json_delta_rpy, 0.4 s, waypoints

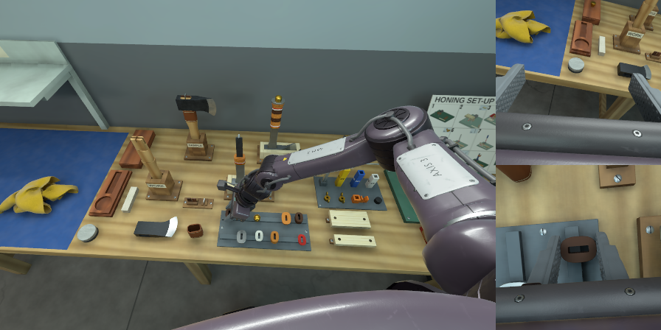R 486 -30 34, 12 44 -89, 96 -28 0, 35. L 265 542 304, 88 -24 -42, -22 -97 10, 110. Base. Head -13 52. Camera 127 -14 761, 60 -14 -79, -22 -97 0

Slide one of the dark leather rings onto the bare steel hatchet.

{"right": {"position": {"x": 19.0, "y": -14.0, "z": 122.7}, "rotation": {"roll": 0.0, "pitch": -0.1, "yaw": -25.6}, "grip": 0.28}, "left": {"position": {"x": -0.2, "y": -0.1, "z": 0.1}, "rotation": {"roll": 0.1, "pitch": -0.1, "yaw": 0.0}}, "base": {"forward": -0.2, "left": 0.0, "turn_left": 0.0}}
